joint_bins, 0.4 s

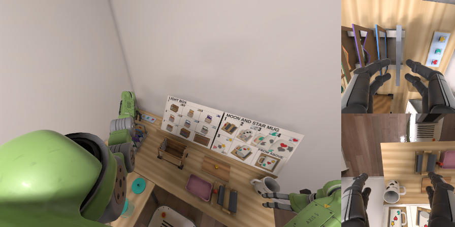R joints 34 -40 89 64 118 151 -6, 364 -384 1044, 0 0 -100, 0 100 0, 126, tips 18 -74 147, 18 74 147, -18 74 147, -18 -74 147. L joints 39 43 22 24 146 108 -69, 541 564 960, 0 0 -100, 100 7 0, 32, tips 18 24 146, 18 -24 146, -18 -24 146, -18 24 147. Torso joints 831. Base. Head 26 45. Camera 107 36 1680, 63 31 -71, 43 -90 0

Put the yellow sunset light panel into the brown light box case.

128 128 128 128 128 128 128 255 128 128 128 128 128 128 128 128 128 128 128 128 128 135 114 126 134 116 134 45 128 124 128 128 132 128 128 132 128 128 124 128 128 128 128 128 128 128
